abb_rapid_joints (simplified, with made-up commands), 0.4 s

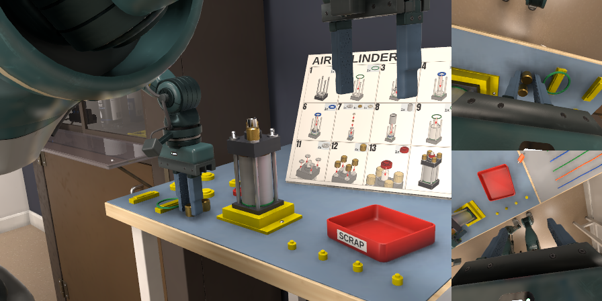R joints 127 61 -114 123 -71 88 -108, 364 -249 250, 1 -1 -100, -24 -97 0, 82. L joints 93 36 -121 112 -100 62 79, 388 147 18, 1 1 -100, -1 100 1, 26. Torso joints 414. Base. Camera -113 -530 310, 65 73 -22, 73 -68 -8
T_ROB_R: MoveAbsJ [127.3,61.2,-114.5,123.2,-71.4,88.3,-108.1], v10, fine, tool0;
T_ROB_R: g_MoveTo 82.0;
T_ROB_L: MoveAbsJ [92.8,36.0,-121.0,112.0,-100.4,62.5,78.7], v10, fine, tool0;
T_ROB_L: g_MoveTo 26.3;
Set_torso [414.5];
Set_base [0.0,0.0,0.0];

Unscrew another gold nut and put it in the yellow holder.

T_ROB_R: MoveAbsJ [127.4,61.2,-114.4,123.2,-71.3,88.4,-108.1], v10, fine, tool0;
T_ROB_L: MoveAbsJ [100.7,39.0,-116.6,116.8,-92.2,69.1,76.9], v200, fine, tool0;
Set_torso [413.6];
